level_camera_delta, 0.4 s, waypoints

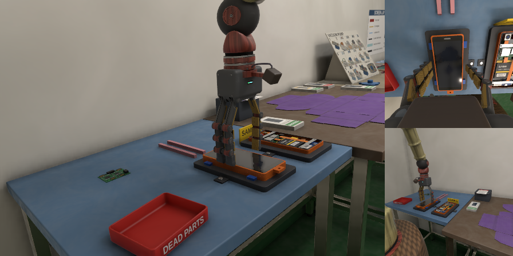R 90 241 624, -1 100 0, 74 1 68, 93. Base. Camera 1088, -2 28 96, 100 8 0

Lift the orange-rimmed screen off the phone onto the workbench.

R501505500501500499460 B500500500
